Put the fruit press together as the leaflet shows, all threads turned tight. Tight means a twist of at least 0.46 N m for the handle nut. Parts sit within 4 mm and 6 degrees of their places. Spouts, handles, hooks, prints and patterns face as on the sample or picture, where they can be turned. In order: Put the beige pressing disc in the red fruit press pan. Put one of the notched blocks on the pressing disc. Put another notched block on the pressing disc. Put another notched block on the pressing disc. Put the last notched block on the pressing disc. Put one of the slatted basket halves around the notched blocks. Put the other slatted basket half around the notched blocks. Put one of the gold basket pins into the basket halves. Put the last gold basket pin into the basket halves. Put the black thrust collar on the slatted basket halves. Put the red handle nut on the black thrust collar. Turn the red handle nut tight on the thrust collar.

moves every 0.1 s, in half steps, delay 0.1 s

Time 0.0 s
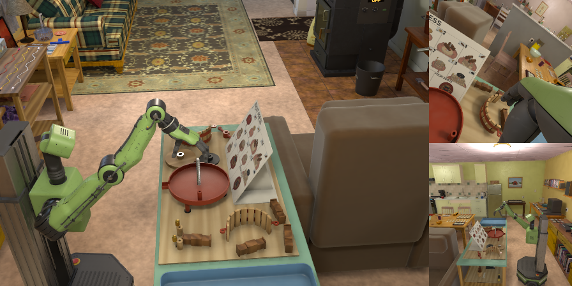C535 R475743577500600500600500493096t515488623i521606624m504606625r487607622e405749566

hold
R500498500
R500490500e500490500
R500478500e502480500
R500468500e502470500
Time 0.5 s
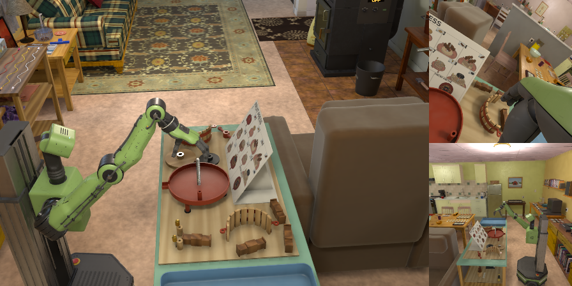C535 R475741577500600500600500493096t515488623i521606624m504606625r487607622e405749566

R500462500e500460500
R500454500e490448500
R500444500e481434502
R500442502e481436502
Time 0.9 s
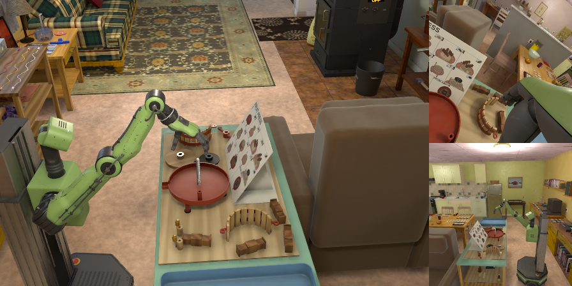C535 R475733577500600500600500493096t515488623i521606624m504606625r487607622e404740566

R502446502e489444502
R504452501e500454500
R504450499e498454500
R502450500e498452500
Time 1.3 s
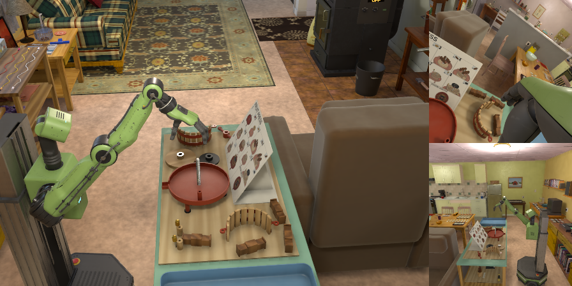C535 R475720577501600499600499492096t515488623i521606624m504606625r487607622e402726567

R500450500e498454500
R502452502e500456500
R502454500e500454500
R502452500e500454500
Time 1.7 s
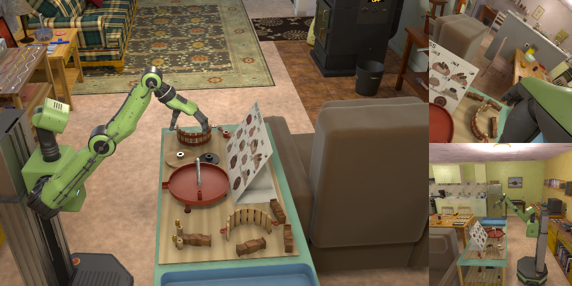C535 R475712577501600499600499492096t515488623i521606624m504606625r487607622e402718567

R500452500e500456500
R502450500e498452500
R502452500e500454500
R502452500e500454500
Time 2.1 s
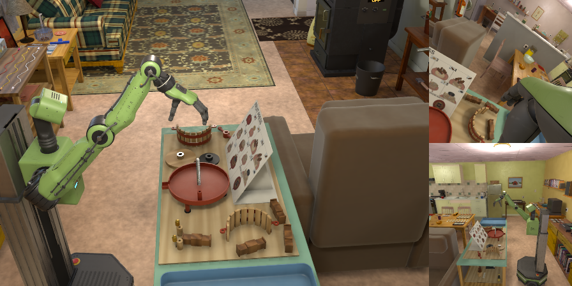C535 R475700577501600499600499492096t515488623i521606624m504606625r487607622e402706567

R502452500e500454500
R500450500e498452500
R500450500e498452500
R500450500e498452500
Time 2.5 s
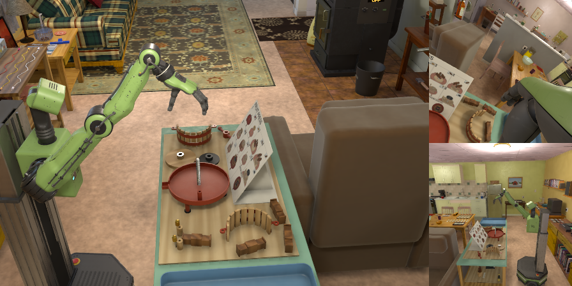C535 R475692577501600499600499492096t515488623i521606624m504606625r487607622e403698567

R502454500e504458499
R502462500e519474498
R502474500e519484498
R502486500e508490500
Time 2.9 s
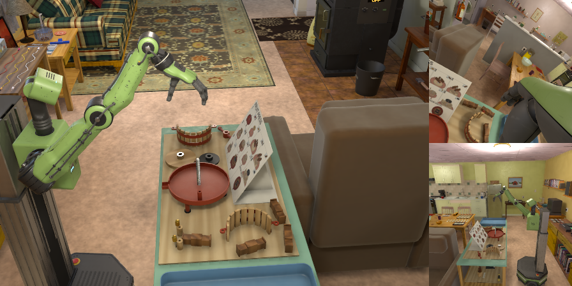C535 R475682577500600500600500493096t515488623i521606624m504606625r487607622e405689566

hold
hold
hold
hold
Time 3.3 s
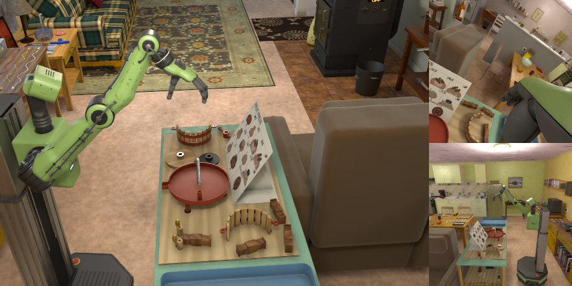C535 R475682577500600500600500493096t515488623i521606624m504606625r487607622e405689566

hold
R498496500
R498488500e500488500
R500478500e502480500
R502468500e502470500
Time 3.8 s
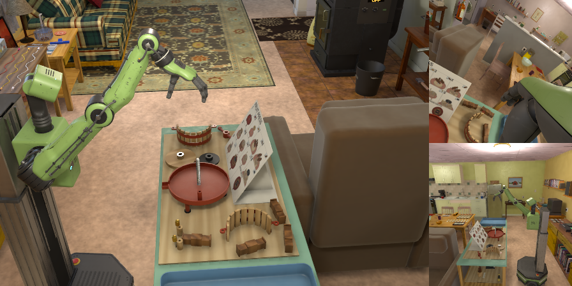C535 R475680577500600500600500493096t515488623i521606624m504606625r487607622e405687566

R500460500e498458500
R500450500e487444501
R500442500e479434502
R500442502e483436502
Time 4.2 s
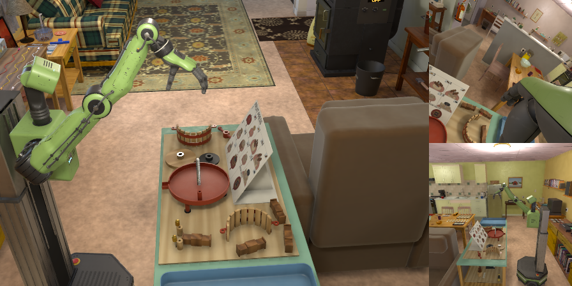C535 R475671577500600500600500493096t515488623i521606624m504606625r487607622e404679566

R500448502e496448501
R502452500e498454500
R504454499e500454500
R502452500e500454500
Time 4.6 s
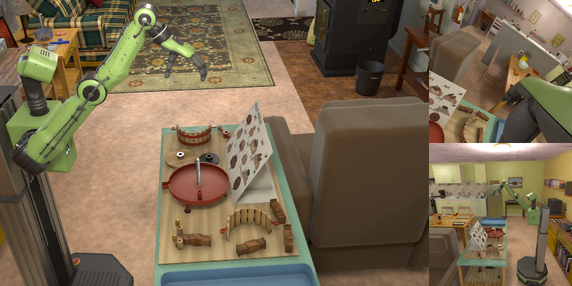C535 R475661577501600499600499492096t515488623i521606624m504606625r487607622e402667567

R500448500e498452500
R500448502e496450501
R502450500e498452500
R502452500e500454500
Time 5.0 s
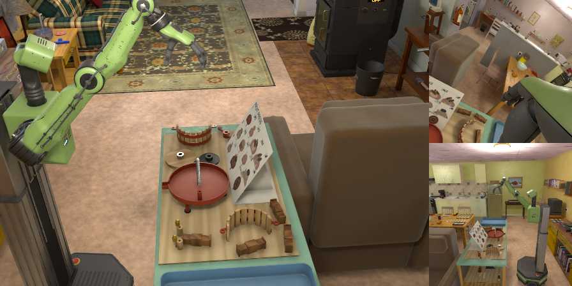C535 R475650577501600499600499492096t515488623i521606624m504606625r487607622e402657567

R502454500e500456500
R502450500e498452500
R502452500e500454500
R500450500e500454500
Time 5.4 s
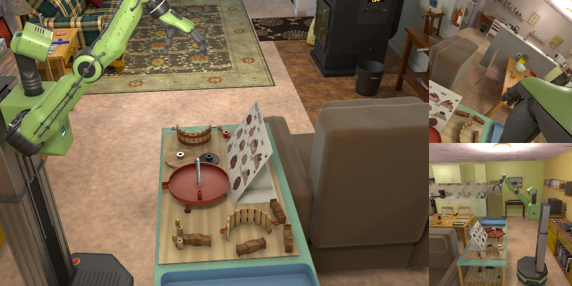C535 R475639577501600499600499492096t515488623i521606624m504606625r487607622e402645567

R502452500e500456500
R502452500e500454500
R502452500e498454500
R500450502e498452500
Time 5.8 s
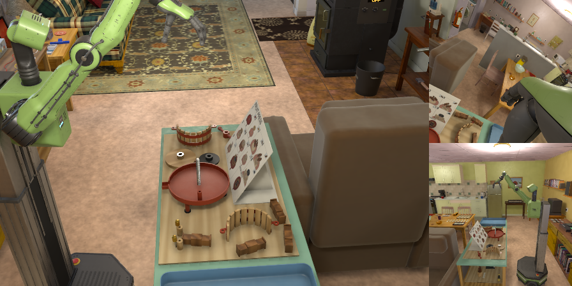C535 R475630577501600499600499492096t515488623i521606624m504606625r487607622e403635567

R500454502e504460499
R500464500e521476498
R502476500e517486498
R502486498e506490499
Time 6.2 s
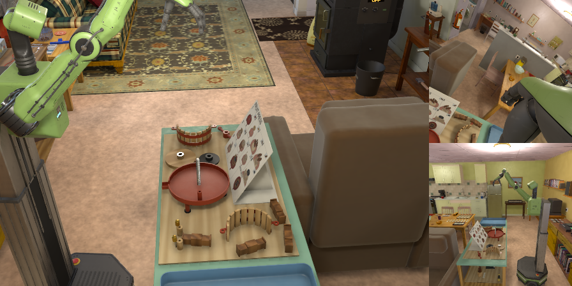C535 R475622577500600500600500493096t515488623i521606624m504606625r487607622e405629566

R500496500
hold
hold
hold
